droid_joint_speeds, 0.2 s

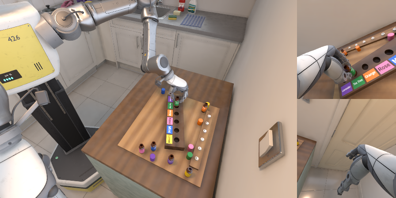R joints 80 37 -47 93 -127 97 -120, 661 -26 327, 0 0 -100, 100 0 0, 104, tips 9 -10 133, 25 112 135, 7 113 135, -11 113 131. L joints 47 98 -87 123 26 -56 116, 514 549 97, 4 1 -100, -73 -68 -3, 15, tips 15 -31 134, 26 -64 136, 7 -60 135, -11 -47 60. Torso joints 818. Base. Camera 843 67 699, -52 44 -73, 64 77 0

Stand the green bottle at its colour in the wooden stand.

[0.00, 0.00, 0.00, -0.01, 0.00, 0.00, 0.00, 0.00, 0.000, 0.000, 0.000, 0.000, 0.000, 0.000, 0.000, 0.000, 0.000, 0.000, 0.000, 0.000, 0.13, -0.05, -0.25, -0.06, -0.13, 0.05, 0.15, 1.00, 0.000, 0.000, 0.000, 0.000, 0.000, 0.000, 0.000, 0.000, 0.000, 0.000, 0.000, 0.000, -0.003, 0.000, 0.000, 0.00]
